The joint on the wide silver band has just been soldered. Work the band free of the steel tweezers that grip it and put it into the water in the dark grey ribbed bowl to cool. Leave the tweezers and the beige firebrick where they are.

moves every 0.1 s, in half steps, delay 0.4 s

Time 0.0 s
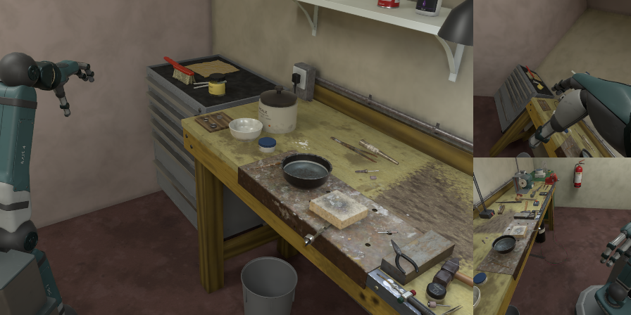C529 R400607518510588547526452584096t515488623i524605624m506606625e383658437

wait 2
Ri501500500
Ri502500500m501500500
Rm502500500
Rm502500500
hold
Ri501500500
hold
Rt500501500i501499500m500499500
R506500503500502502500t500511501i500485501m500488500
R517502510501508504500t500512501i500485501
R532506519503514507500t500515501i500487500m500488500
R543508524505518509500t500513500i500489500m500488500
R558510531508524511500t500513500i500488500m500488500
R576512535510530514500t500513500i500488500m500488500
R588516533512534516500t500512500i500489500m500488500
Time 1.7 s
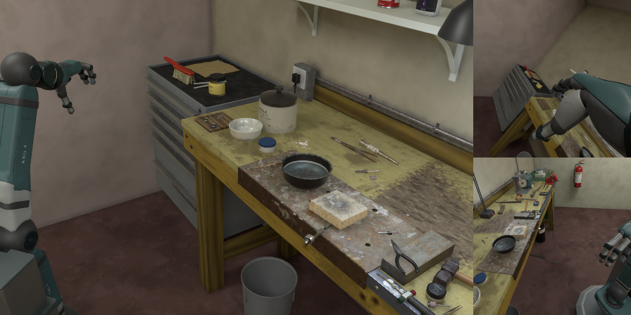C529 R402607519509588547530452582081t515498624i524592625m506596625e383658437

R595518530512534516500t500509500i500495500m500490500
R598518524514534514500t500502500i500496500m500495500
R602520521514534514500t500502500m500497500
R605522513516534514500t500503499i500496499m500498499
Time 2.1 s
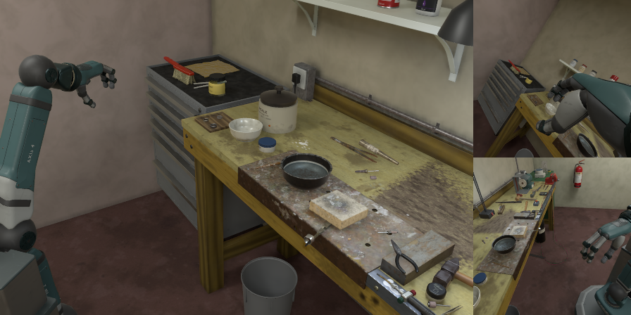C529 R415609526511586550549451573052t515513624i524578625m506582625e382658439

R608524509518534513500t501514497i499492499m500492498
R611526502518534513500t500505499i500498499m500497499
R612526496519532511500t500498501i500503501m500501501
R613528488521532511500
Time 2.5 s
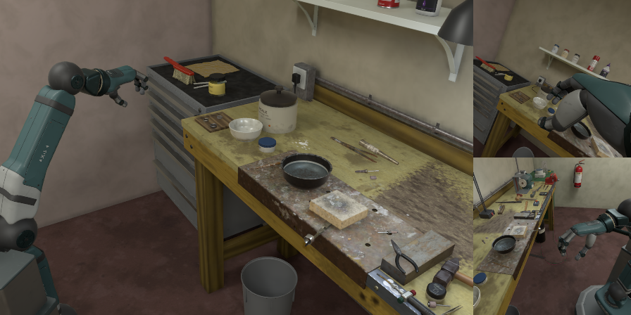C529 R435613531513582555569452554040t515519624i524573625m506574625e381658441

R612530482523532509500
R613534476523532509500
R611536470523530507500t500499500
R608536463523530507500
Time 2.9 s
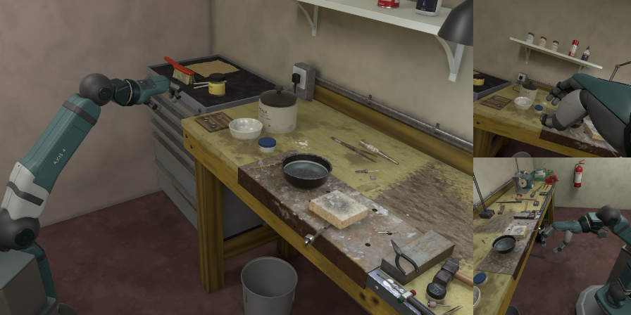C529 R457618533519576562583454530032t515524624i524571625m506572625e381658444

R607538457525530508500
R604540450525530506500
R601540444526528504500
R596542439526528504500
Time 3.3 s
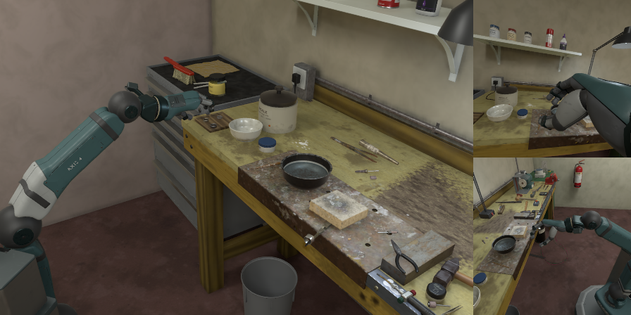C529 R479625528529567569590457504037t515521625i524573626m506573625e382657446

R592544434528528502500
R587546430528526502500
R582548425528526500500
R578550420529524498500
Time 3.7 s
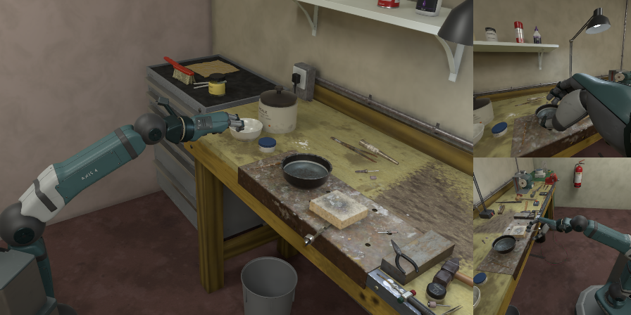C529 R500632519540555573590463479037t515521624i524573626m506573626e383657447

R573552415529524498500
R565554412529524498500
R559554410531522496500
R552556406531522494500
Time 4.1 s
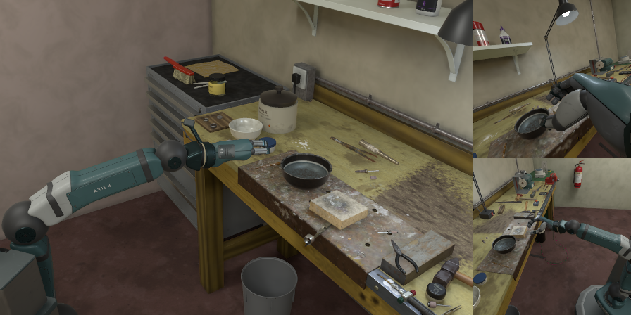C529 R517641505553541575585471456037t515521624i524573626m506573626e385657449

R546560406531520492500
R538562404534520491500
R530562403534518491500
R522564404534516489500
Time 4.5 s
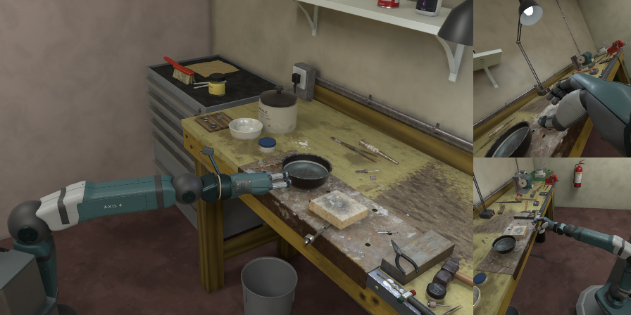C529 R531651488565523572576480438037t515521624i524573626m506573626e388657449

R515568409534516487500
R511564423530512486500
R509556441526508488500
R509544467520504491500
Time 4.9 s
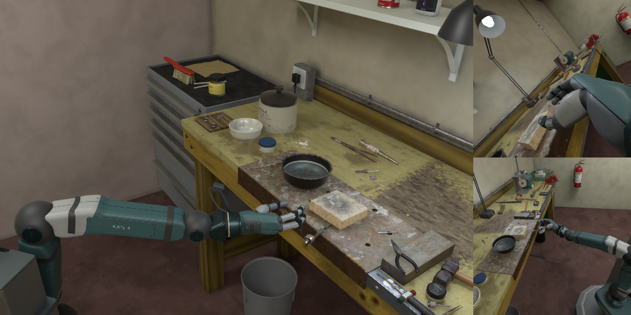C529 R538663469575502566566492425037t515521624i524573626m506573626e392658449

R514534490513500494500
R512520502508498497500
R508508503
hold
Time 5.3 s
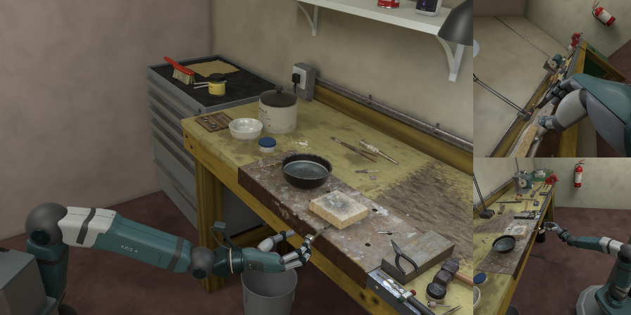C529 R540675455579482559560503420037t515521624i524573626m506573626e398658449

R500500500
hold
hold
R500500502t500502500i500498500m500498500
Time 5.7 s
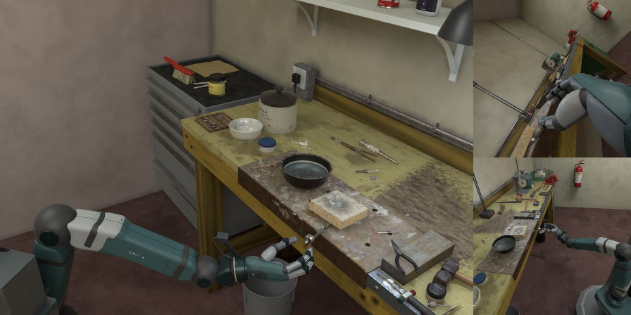C529 R542678455578477558561505421037t515521624i524573626m506573626e403659449

R503502507t500504499i500497499m500498499
R506504511498498500500t501512498i499493499m500494499
R512508518498496500500t500505499i500497499m500498499
R515508524500496500500t501510498i500495499m500495499
R518508527500496500500t499494501i501503500m500502500
R519506525500496502500i500503501m500502501
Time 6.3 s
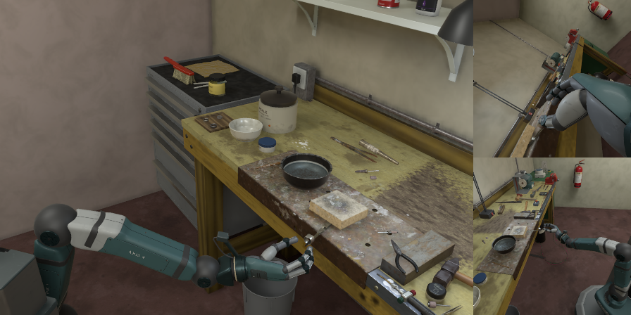C529 R543679456578478559561505421033t515523624i524571625m506571625e403659449

R515502522500496500500
R510502516
R507502509
hold
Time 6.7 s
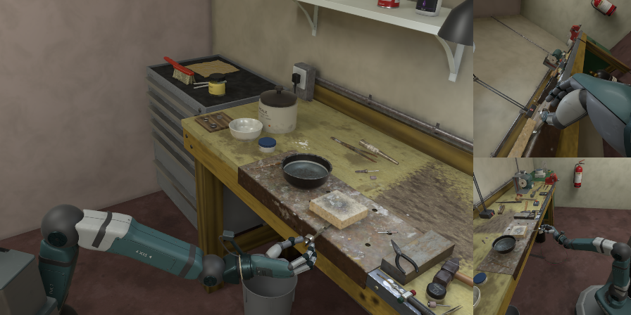C529 R546680460576478561563505423025t516529623i524568625m506568624e406660449

hold
hold
Rt500505500i500495500m500495500
hold
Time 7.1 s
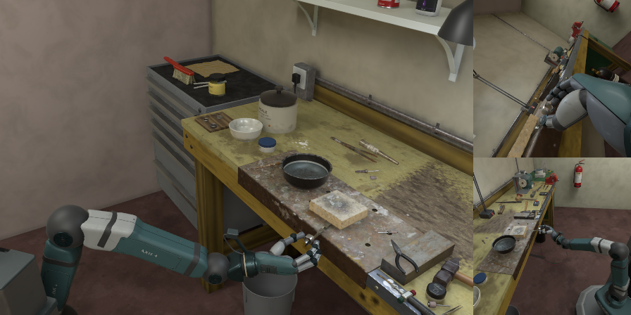C529 R548681463575478562565505424032t515523624i523571625m506570625e409660450

Ri500495500m500495500
Rt500504500i500494500m500495500
Rt500504500i500495500m500495500
Ri500494500m500495500
Rt500499500i500494500m500495500
Ri500499500m500495500
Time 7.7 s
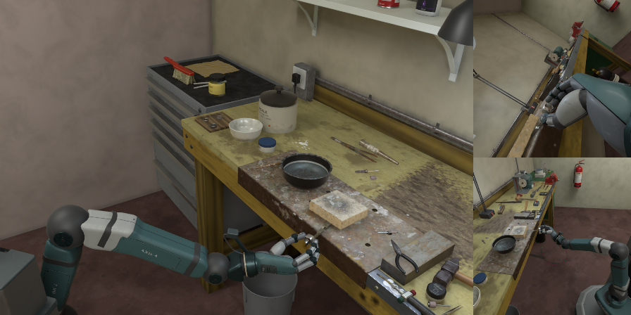C529 R548681463575478562565505424023t515527624i523566626m506566625e409660450

Rt501505499i500498499m500499499
Rt501512497i499497498m500499498
Rt501514497i499496498m500498498
Rt501509498
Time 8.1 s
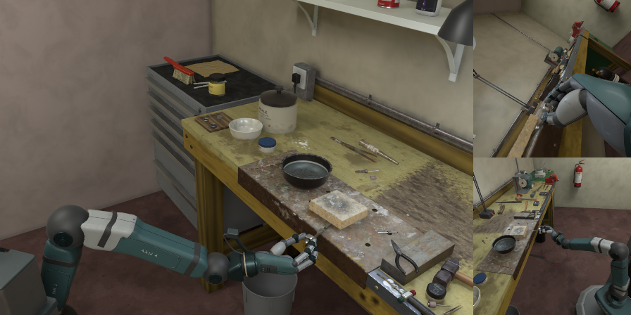C529 R548681463575478562565505424017t515529625i524561626m506561626e409660450

hold
Ri499495499
Rt501508498
Rt501509498
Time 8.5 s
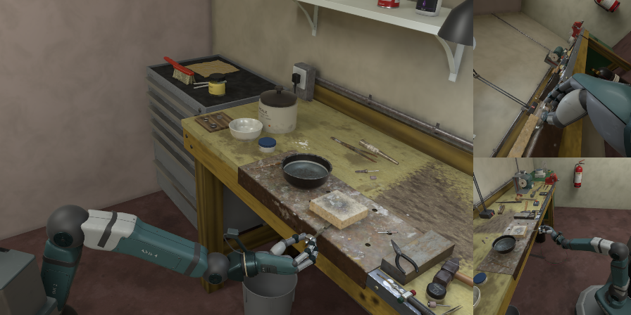C529 R548681463575478562565505424015t515531624i524560625m506560625e409660450

Rm500496498
Rt501514496i499492497m500494497
R500502502t501517495i499491497m500492497
R498504500t502518494i499490497
R496504497t502519494m499492497
R495502495i498490497
R495500493m499491496
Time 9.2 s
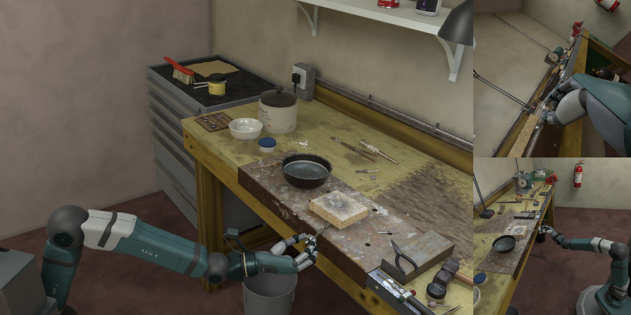C529 R548681463575478562565505424014t515531624i524560625m506560625e409660450

R495498495493502505500t502519493
R498496498484502514500i498489496
R498492500477502521500t502520493m500491496
R500494500475502523500
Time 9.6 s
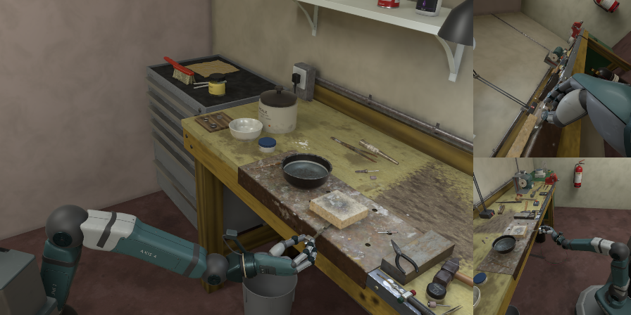C529 R547681463575478562565505424013t515532624i525560626m506560625e408660450

R500492500472500524500i497489496
R502492500472500524500
hold
R498502498505500495500
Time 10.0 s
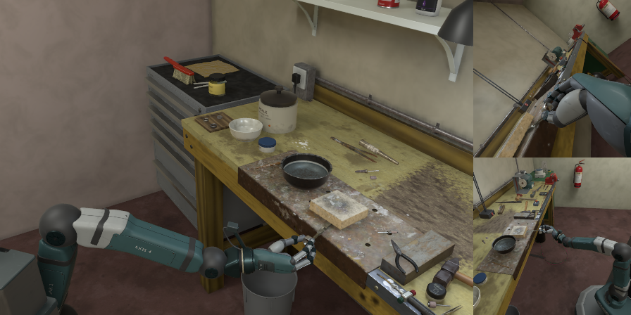C529 R547681462578493563563502422013t515532624i525559626m506560625e405659449

R498506498521500481500
R498508498527500478500
R498508498527498478500
R498508498525498477500
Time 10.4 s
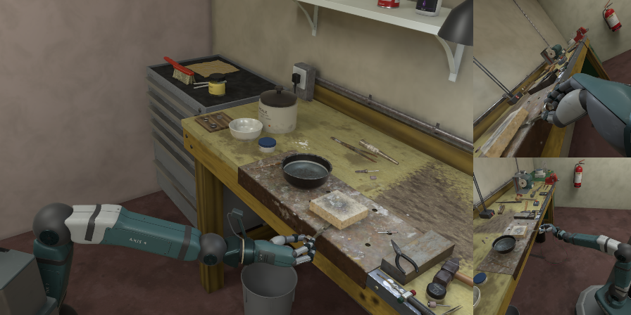C529 R547680462577511562563499422013t515532624i524559625m506560625e402659449

R498508498521498483500
R495504495
R495502493503500496500
R497500495
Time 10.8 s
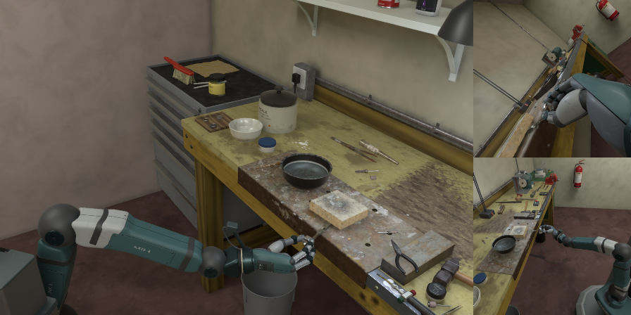C529 R546681462577487562563504423013t515532624i524560626m506560625e405659449

R500500498500500500500
hold
R500500500
R496500497
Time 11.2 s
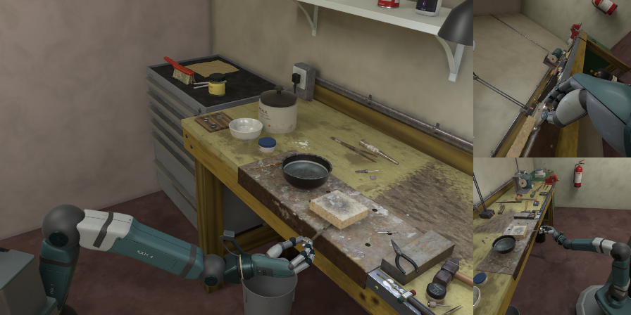C529 R546681461576478561564505423013t515532624i524560626m506560625e407660449

R493500493500502500500
R490500488
R488500486500502500500
R488500486500502500500
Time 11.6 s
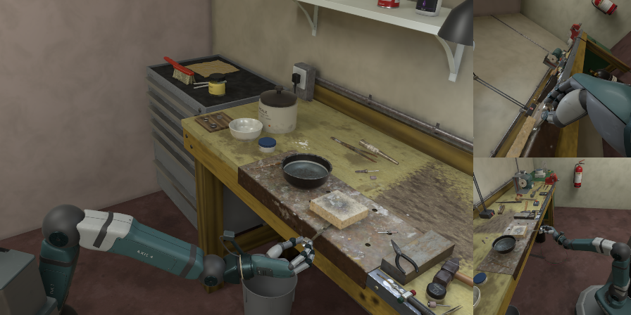C529 R545681461576478561564505423013t515532624i524560626m506560625e407660449

R488500486500502500500
R490502488500502500500
hold
hold
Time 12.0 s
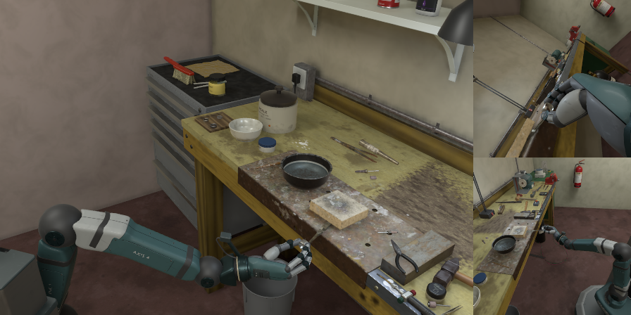C529 R543681458577478560563505422013t515532624i524560626m506560625e405659449

hold
R497498495
R493498491500502500500
R492498489
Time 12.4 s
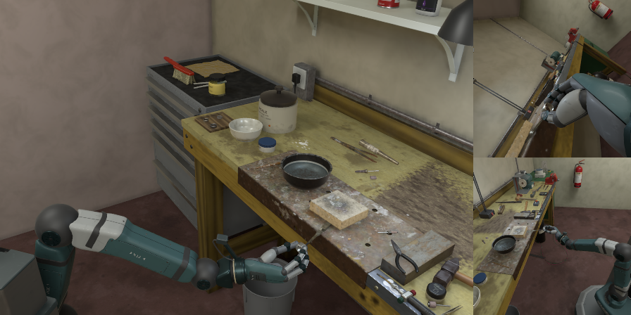C529 R542682457577478559562505421013t515532624i524559626m506560625e403659449

R493500491500502500500
R495500495
hold
hold
hold
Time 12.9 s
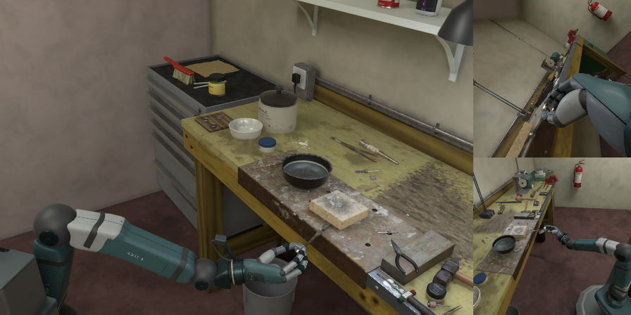C529 R541681455578478559561505421013t515532624i524559626m506560625e402659449

R500498500
R500490500e500490500
R500478500e500476500
R500466500e500464500
R500456500e498458500
R500446500e496456499
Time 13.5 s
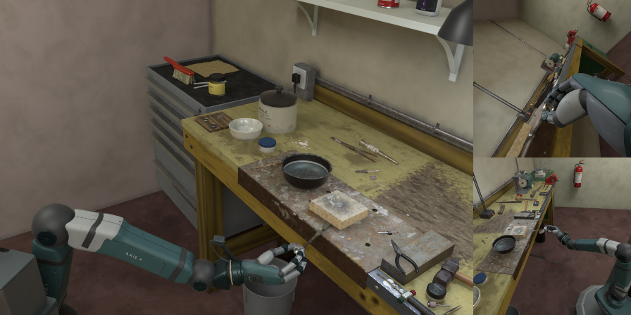C529 R540681454578478558561505421013t515532624i524559626m506560625e401659449

R500446500e496456499
R500454500e498458500
R500456500e500458500
R500460500e500458500
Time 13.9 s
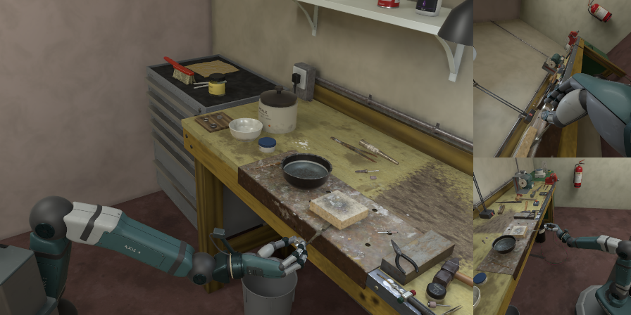C529 R540674454578478558561505421013t515532624i524559626m506560625e401652449

R500458500e500458500
R500460500e500458500
R500456500e500458500
R500460500e500458500
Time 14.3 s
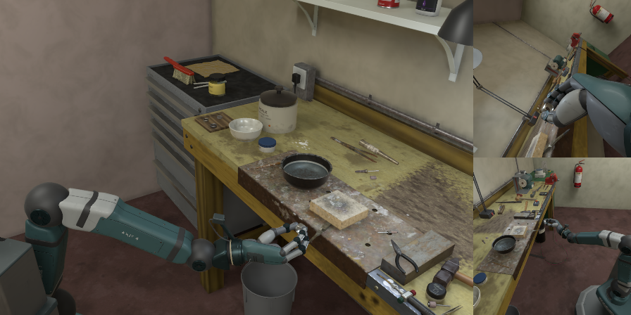C529 R540664454578478558561505421013t515532624i524559626m506560625e401644449

R500458500e500458500
R500458500e500458500
R500458500e500458500
R500460500e500458500
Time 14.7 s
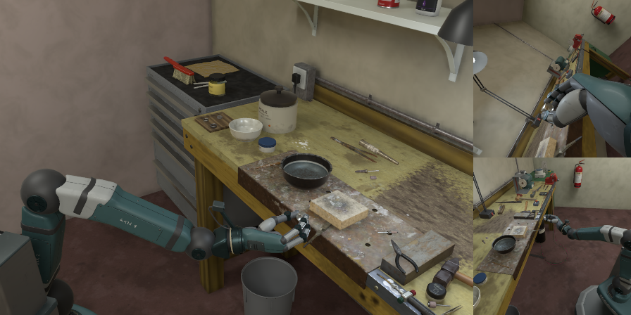C529 R540656454578478558561505421013t515532624i524559626m506560625e401635449

R500460500e500458500
R500458500e500458500
R500458500e500458500
R500460500e500458500
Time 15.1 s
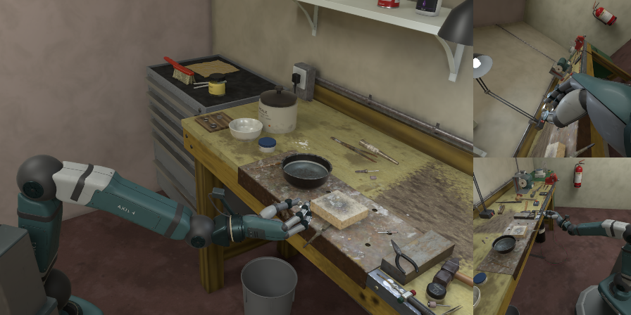C529 R540647454578478558560505421013t515532624i524559626m506560625e401626449

R500468500e504458501
R500480500e504468501
hold
hold
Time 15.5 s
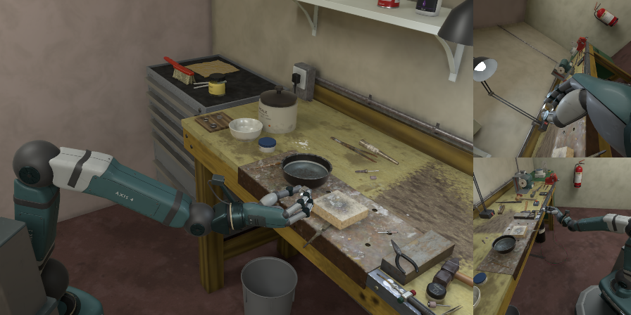C529 R540638454578478558560505421013t515532624i524559626m506560625e401617449

hold
hold
hold
R501500508496500501500
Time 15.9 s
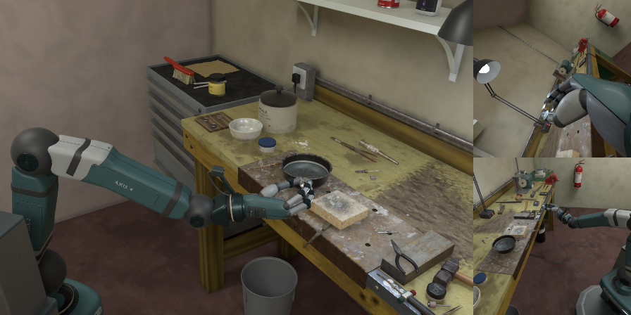C529 R540634454578478558560505421013t515532624i524559626m506560625e401611449

R504502517489498505500
R504504527483498508500
R505504533478496511500
R508506544472494512500
R509508552468492514500
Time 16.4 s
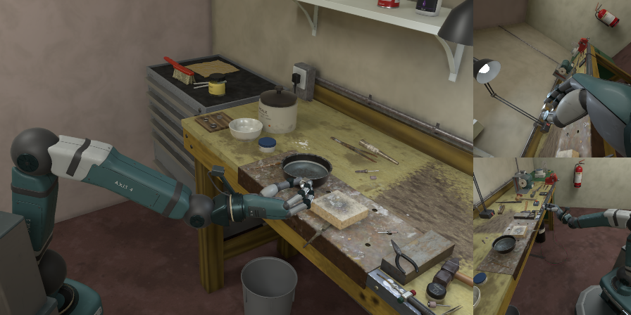C529 R540634455578479559561504421013t515532624i524559626m506560625e401611449

R510512556465492515500
R510510556464490513500
R510510556464490513500
R512510556466488513500
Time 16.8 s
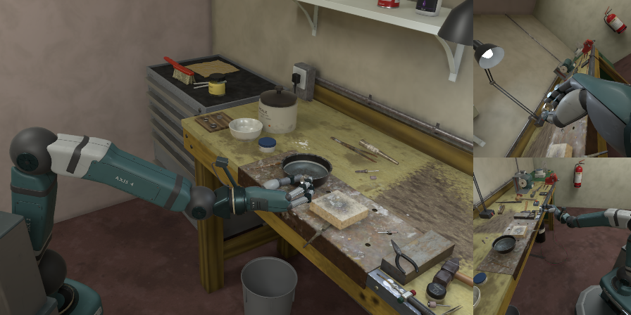C529 R541636462578494562562497422013t515532624i524559626m506560625e401611449

R510510556466488513500
R510512556464486511500
R510510556464486509500
R512510556466484509500
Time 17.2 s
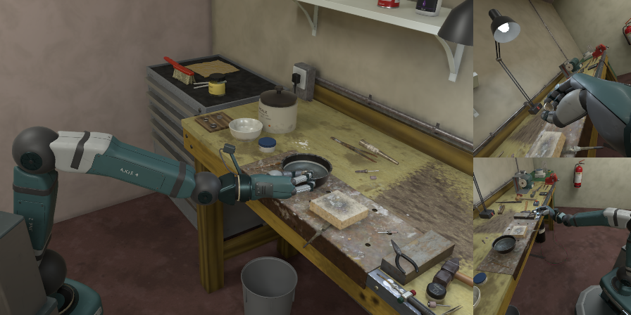C529 R544639473573518566568484429013t515532624i524559626m506560625e402611450

R512510556466484509500
R510510556466484509500
R510510556466482509500
R510510556467482507500
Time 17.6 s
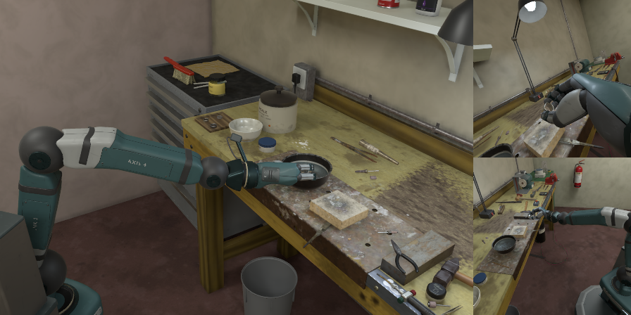C529 R546642484565540565576473441013t515532624i524559626m506560625e405612452

R510510556467482505500
R510510556467480505500
R512510556467480505500
R512512556469480506500
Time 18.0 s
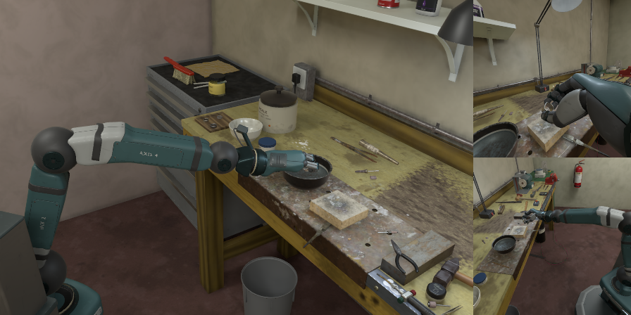C529 R548645495554560559584466457013t515532624i524559626m506560625e410614454

R510512556469478506500
R510512556469478506500
R510512556469478504500
R510514556469476504500
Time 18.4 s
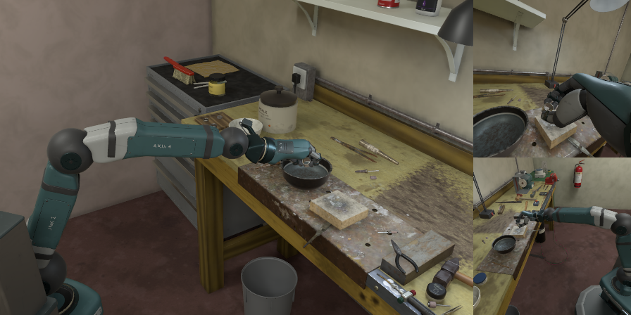C529 R550648506544575550590462478013t515532624i524559626m506560625e416616458

R508514554469476504500
R510516556471476504500
R510518554471476504500
R508520554471476504500
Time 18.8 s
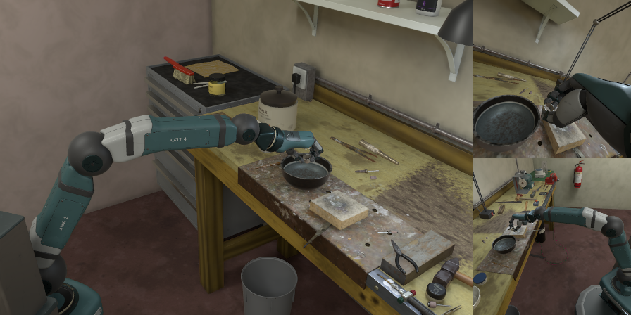C529 R552651517534586537593463501013t515532624i524559626m506560625e425621463

R508522546475478505500
R506524539481482505500
R506526529487488504500
R503524519491492505500
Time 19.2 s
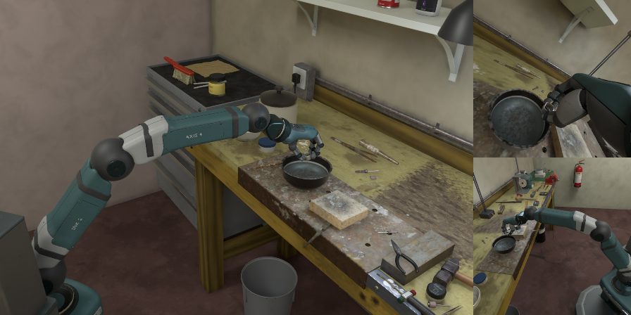C529 R554655527526594523592469525013t515532624i524559626m506560625e434628470

R499514508495496503500t503520493i497488495m500492497
R499504504498498502500
hold
R500500500
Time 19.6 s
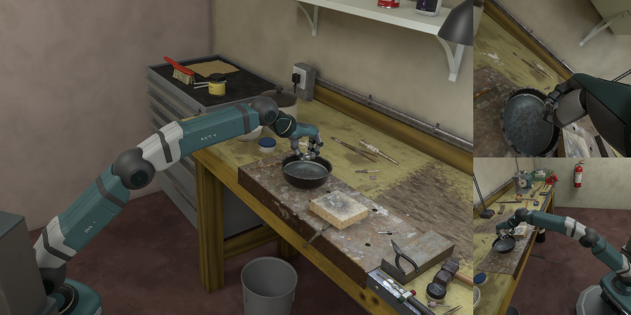C529 R555660535520597511588477541013t515532624i524559626m506560625e443638476

hold
hold
R500510500500500502500
R502522500497500504500
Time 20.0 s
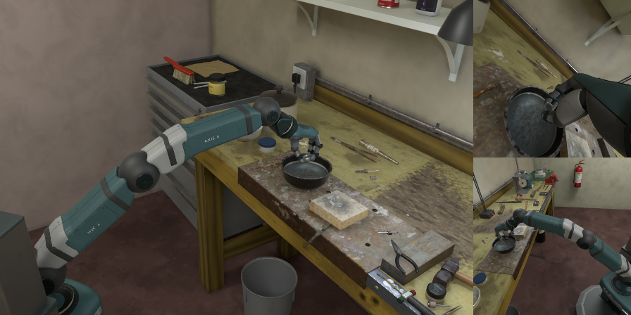C529 R555662536518598509588480543013t515531624i523560625m506560625e445641478

R502538498497500508500
R502546498495500509500
R502550498495500509500
R502550500495500509500
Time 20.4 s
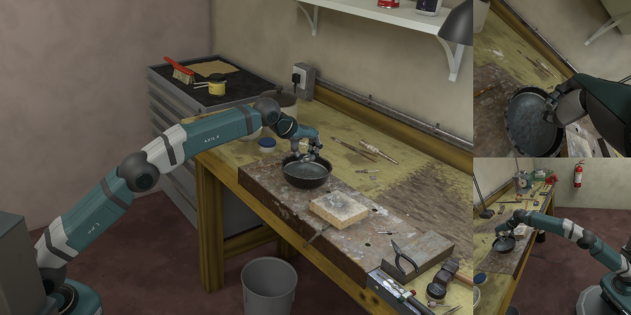C529 R555662536518598509588480543013t515531624i523560625m506560625e445641478

R500544500497500508500
R500530500497500506500t502521493i499489496m500490495
R500516500
hold
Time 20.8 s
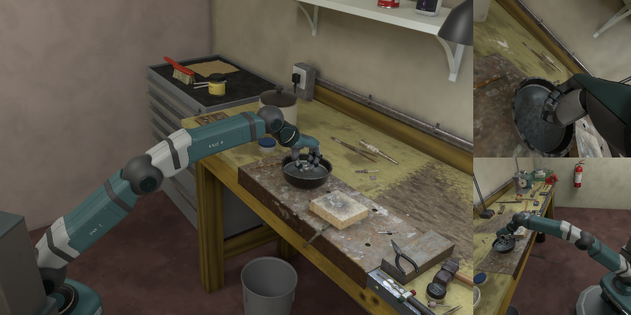C529 R555671535512599506589487544013t515531624i523560625m506560625e447644479

hold
hold
hold
Rt502521493m499490496
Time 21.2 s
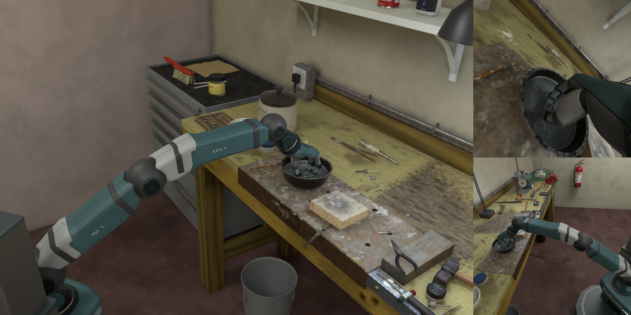C529 R555678535508600504589491544013t515531624i524560625m507559625e449646479

Rt501514495i499495498m499496497
Rt500500499i500505500m499506500
Rt500490500i500512500m500513500
Rt500488501i499513500m500513501
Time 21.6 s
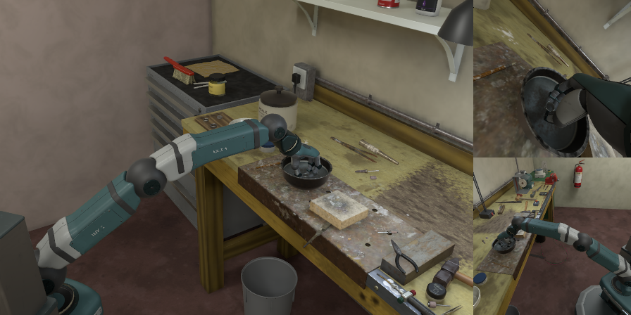C529 R555678535508600504589491544013t515531624i524559625m507559625e449646479

Rt500489501i499510500
Rt500495500i500504500m500503500
Rt500499500
hold
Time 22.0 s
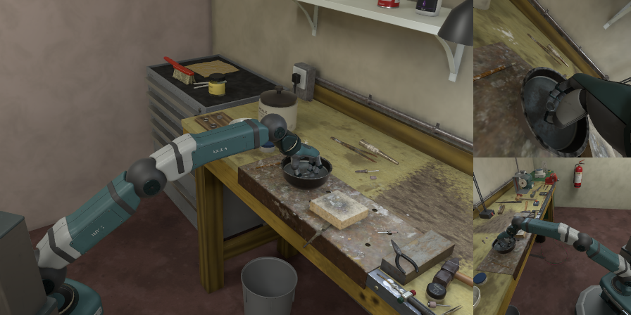C529 R555678535508600504589491544020t515530624i524564625m506565625e449646479

hold
R500498500
R500484500502500498500
R498468500503500494500
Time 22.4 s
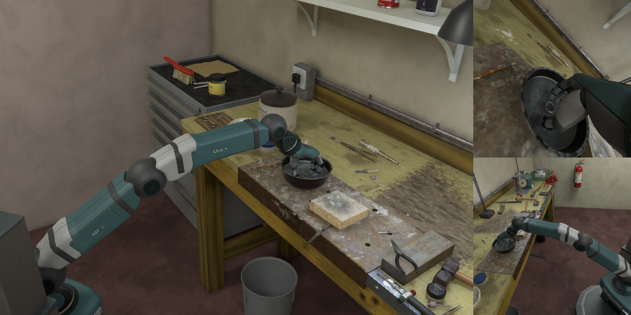C529 R555678535508600504589491544038t515520624i524574625m506573625e449646479

R496446497505500491500
R494430497506500487500
R492410497508500485500
R489398494508500483500
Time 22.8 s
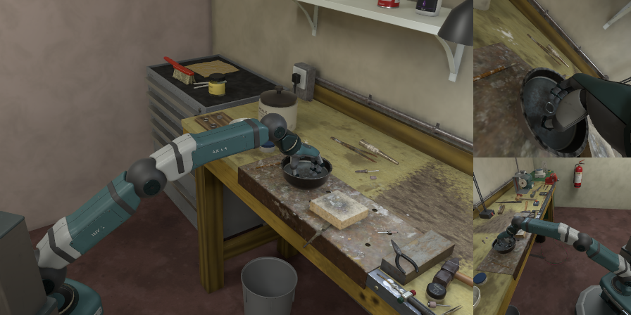C529 R555677535508600504590491544038t515520624i524574625m506573625e448646479

R487404494508500485500
R487418492506500487500
R489440494503500490500
R491458495503500494500
